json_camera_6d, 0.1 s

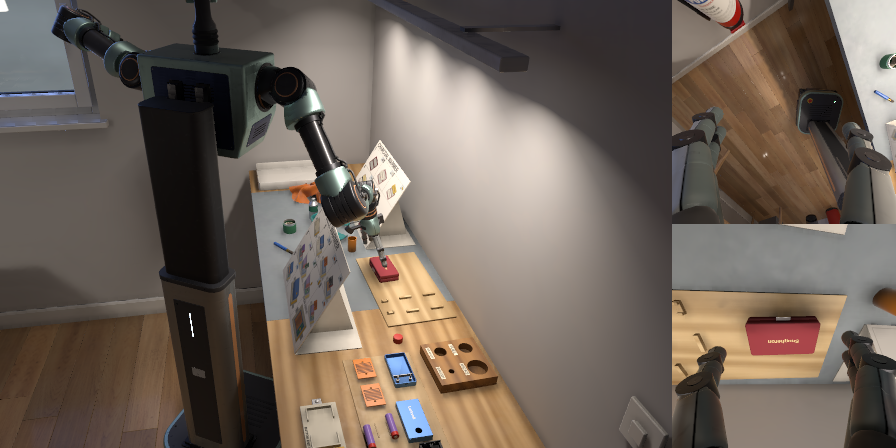R 132 88 1820, 20 79 57, -31 -50 81, 126, tips 0 -75 146, 12 71 148, -12 74 146. L -579 -325 1987, -1 87 48, 93 18 -31, 126, tips 0 75 145, 12 -74 147, -12 -74 147. Base. Camera 1061, 1 -87 -49
{"right": {"position": [0.132, 0.088, 1.820], "rotation": [-0.928, 0.343, -0.148, -0.315, -0.503, 0.805], "gripper": 0.126, "thumb": [0.000, -0.075, 0.146], "index": [0.012, 0.071, 0.148], "middle": [-0.012, 0.074, 0.146]}, "left": {"position": [-0.579, -0.325, 1.987], "rotation": [0.360, -0.449, 0.818, 0.933, 0.183, -0.311], "gripper": 0.126, "thumb": [0.000, 0.075, 0.145], "index": [0.012, -0.074, 0.147], "middle": [-0.012, -0.074, 0.147]}, "base": [0.000, 0.000, 0.000]}

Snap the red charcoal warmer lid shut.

{"right": {"position": [0.134, 0.074, 1.813], "rotation": [-0.919, 0.377, -0.119, -0.316, -0.521, 0.793], "gripper": 0.126, "thumb": [0.000, -0.075, 0.146], "index": [0.012, 0.073, 0.147], "middle": [-0.012, 0.074, 0.146]}, "left": {"position": [-0.579, -0.325, 1.987], "rotation": [0.360, -0.449, 0.818, 0.933, 0.183, -0.310], "gripper": 0.126, "thumb": [0.000, 0.075, 0.145], "index": [0.012, -0.074, 0.147], "middle": [-0.012, -0.074, 0.147]}, "base": [0.000, 0.000, 0.000]}
